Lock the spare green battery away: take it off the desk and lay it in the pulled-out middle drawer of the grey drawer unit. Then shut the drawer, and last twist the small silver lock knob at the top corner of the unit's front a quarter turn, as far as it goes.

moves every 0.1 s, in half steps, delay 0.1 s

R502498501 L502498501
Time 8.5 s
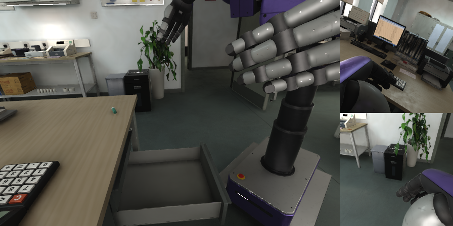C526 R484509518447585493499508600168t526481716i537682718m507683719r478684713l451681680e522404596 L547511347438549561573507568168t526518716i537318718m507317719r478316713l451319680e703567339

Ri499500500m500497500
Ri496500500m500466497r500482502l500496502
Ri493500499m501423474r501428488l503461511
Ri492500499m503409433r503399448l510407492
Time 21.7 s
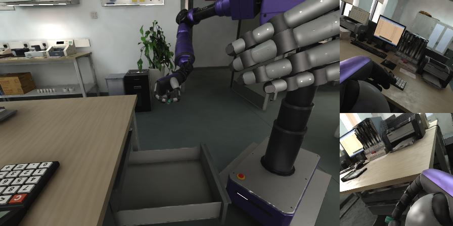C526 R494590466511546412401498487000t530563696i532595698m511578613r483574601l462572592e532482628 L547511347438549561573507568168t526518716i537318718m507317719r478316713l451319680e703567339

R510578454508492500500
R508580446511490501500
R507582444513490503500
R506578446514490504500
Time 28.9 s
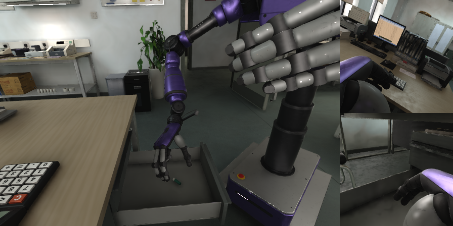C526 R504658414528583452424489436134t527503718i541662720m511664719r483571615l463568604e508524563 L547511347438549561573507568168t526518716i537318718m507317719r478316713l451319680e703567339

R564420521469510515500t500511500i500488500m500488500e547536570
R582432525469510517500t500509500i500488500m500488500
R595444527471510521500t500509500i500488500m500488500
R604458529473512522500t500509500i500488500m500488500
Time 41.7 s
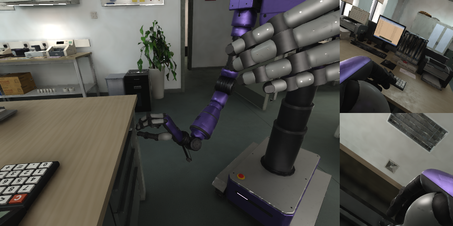C526 R455619446401501487499400500017t526560718i541603720m511603719r483571616l462568604e593586531 L547511347438549561573507568168t526518716i537318718m507317719r478316713l451319680e703567339

R468480497
R468490499
R473494499
R481496499
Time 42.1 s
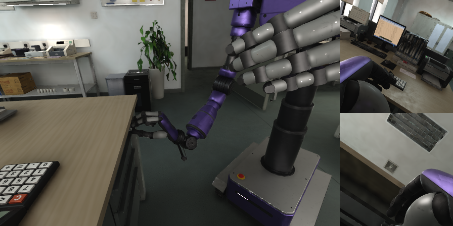C526 R448616445401500487500400500017t526560718i541603720m511603719r483571616l462568604e589586530 L547511347438549561573507568168t526518716i537318718m507317719r478316713l451319680e703567339

R487498499t500504500i500496500m500496500
R496502501i500495500m500495500
R500504500t500505500i500494500m500495500
Rt500499500i500494500m500495500
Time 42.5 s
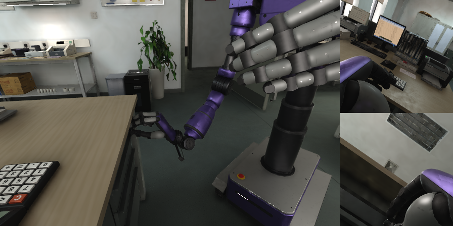C526 R445616445401500487500400500009t526564718i541599720m511599719r483571616l462568604e586585528 L547511347438549561573507568168t526518716i537318718m507317719r478316713l451319680e703567339

Rt500498500i500494500m500495500
Ri500495500m500494500
Rt500504499i500498499m500499499r500500499
Rt501514496i498495497m499497497r500500496l501500497
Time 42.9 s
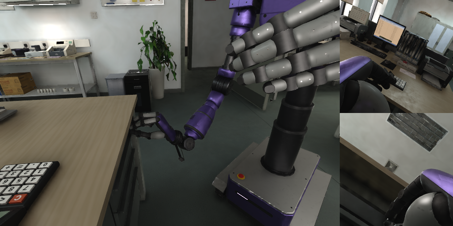C526 R446617444401500487500400500004t526563718i542593720m511593719r483571616l462568604e586585527 L547511347438549561573507568168t526518716i537318718m507317719r478316713l451319680e703567339

Rt502524492i497490495m499493495r500500495l501501495
Rt503528490i496485494m499489494r500500495
R502496501506500500500r500500495l501501496
R502494501513500501500i496483494r500501495l501501496
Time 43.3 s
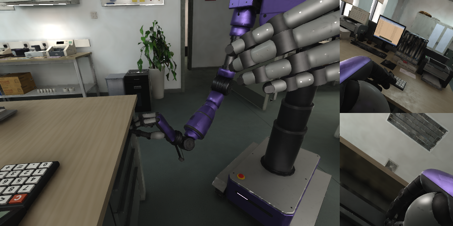C526 R445617444401500487500400500000t526570716i541594719m510586714r483571610l463569599e586585527 L547511347438549561573507568168t526518716i537318718m507317719r478316713l451319680e703567339

R503492503521500502500m500496498r500501495l501501496
R503492503530500504500i497482493m500496498r499501495l500501496
R503492503537500504500r499501495l500501496
R502492501538498504500
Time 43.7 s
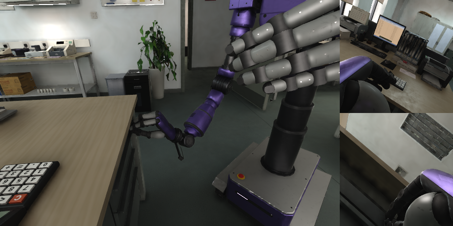C526 R445617444401501488501402482000t526571716i542593719m510584714r483571603l463571594e588585533 L547511347438549561573507568168t526518716i537318718m507317719r478316713l451319680e703567339

R502492501538498504500t503525491i495484494m499496499r500502496l500501497
R502492501539498506500
R502494501539498506500r500502498l500501498
R502494501537496504500t503526490i496483493m500495498r499503498e485492542
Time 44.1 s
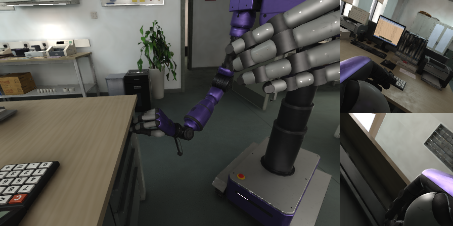C526 R445616444401503490502411454000t527571716i542593720m510584714r483573599l462572590e591586545 L547511347438549561573507568168t526518716i537318718m507317719r478316713l451319680e703567339

R502492501537496504500
R502492499538496504500
R502494499539498506500
R502494499537498506500
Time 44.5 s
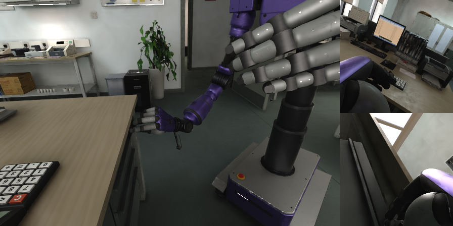C526 R445616444401505490504427431000t527571716i542593720m510584715r482575598l461573589e593584556 L547511347438549561573507568168t526518716i537318718m507317719r478316713l451319680e703567339

R502494499537498504500
R502494499537498504500
R502494499537498504500
R502494499537498504500
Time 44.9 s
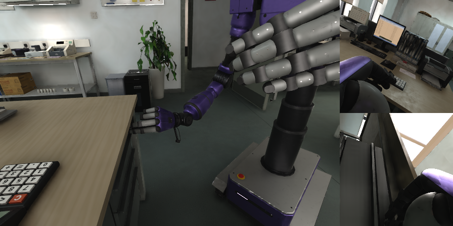C526 R446615444400504491505450414000t527571716i542593720m510584715r482575598l461573589e597584562 L547511347438549561573507568168t526518716i537318718m507317719r478316713l451319680e703567339

R502494499538498502500
R502494499538498502500
R502496499536498502500
R501496498535498505500
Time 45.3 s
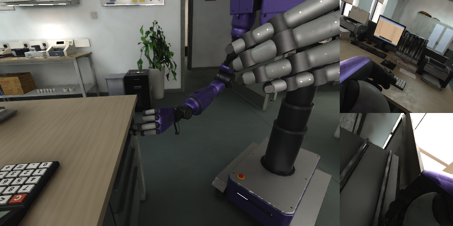C526 R446615443400505492506477403000t527571716i542593720m510584715r482575598l461573589e601584564 L547511347438549561573507568168t526518716i537318718m507317719r478316713l451319680e703567339

R503496497534498503500
R501496498532500503500
R502496499525500501500
R502496499517500501500
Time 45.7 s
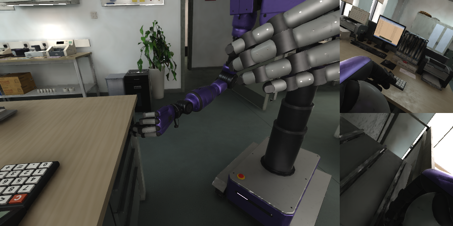C526 R446615443400505493507501400000t528570716i542595720m510581713r482575598l461573589e605585562 L547511347438549561573507568168t526518716i537318718m507317719r478316713l451319680e703567339

hold
Rt500526490i495480492
hold
hold
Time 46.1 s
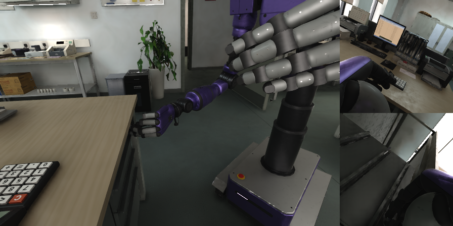C526 R446615443400505493507506400000t529570717i543595720m510581713r482575598l461573589e606585561 L547511347438549561573507568168t526518716i537318718m507317719r478316713l451319680e703567339

Rt500513496i497490497m500499500
Rt500501500i499500500m500499500l500500501
Rt500499500i500501500m500502500l500500501
Rt500498500i500503500m500504500l501500500
Rt499497499i500503499m500505500l501500500
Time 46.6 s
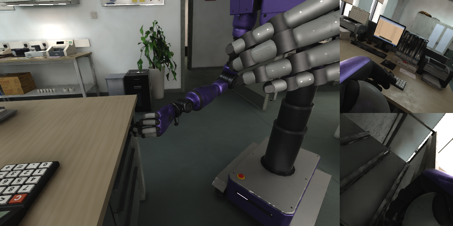C526 R446615443400505493507506400000t529568717i543597721m510582713r482575598l461573590e606585561 L547511347438549561573507568168t526518716i537318718m507317719r478316713l451319680e703567339

Rt499492500i501512501m500513502r500499503l501499503
Rt498491500i500507499m501515504r500500506l502495505
Rt498495501i499503499m501514504r500498506l501498505
Rt499500501i499498499m501508503r501494508l502496506
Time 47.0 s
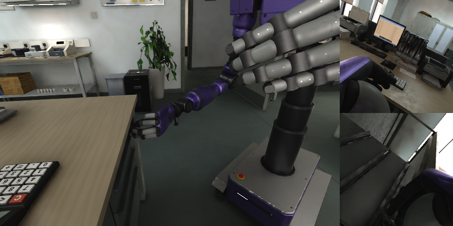C526 R446615442400505493507506400017t527559717i542605720m511599717r482574604l462569594e606585560 L547511347438549561573507568168t526518716i537318718m507317719r478316713l451319680e703567339

Rm500504502r500496507l501499509
R507498502t499501500m500502501r500497506
R513498503r500500504l501501505
R528500503t500492500i500507500m500509500r500500503
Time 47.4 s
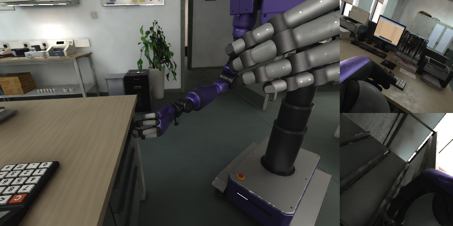C526 R446615443400505493507507400017t526560718i542604720m511603719r483569612l462568603e607585560 L547511347438549561573507568168t526518716i537318718m507317719r478316713l451319680e703567339

R547500503t500484500i500516500m500517500r500501503
R568498506t500477500i499520500m500523501
R583496508t500482500i500518500m500517501
R579498507m500509500
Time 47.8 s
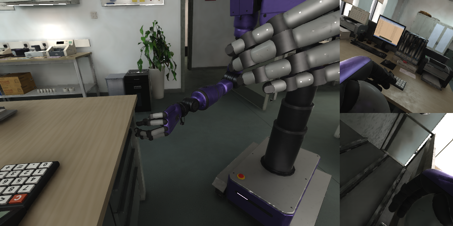C526 R457615443400506493508507401057t526540718i541623720m511625720r483570615l463568604e615585562 L547511347438549561573507568168t526518716i537318718m507317719r478316713l451319680e703567339

R557500505
R532500503
hold
R502498501
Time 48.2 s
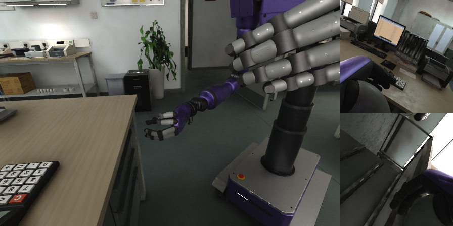C526 R468615444400505493507507400070t526534718i542630720m511630719r483570615l463568604e628584563 L547511347438549561573507568168t526518716i537318718m507317719r478316713l451319680e703567339

hold
hold
hold
hold
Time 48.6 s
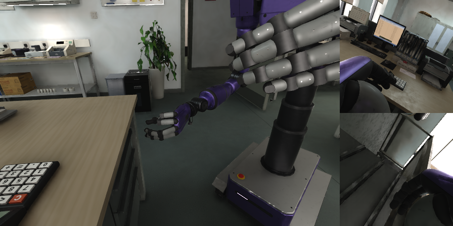C526 R468615444400505493507506400070t526534718i542630720m511630719r483570615l463568604e628584563 L547511347438549561573507568168t526518716i537318718m507317719r478316713l451319680e703567339

hold
hold
hold
hold
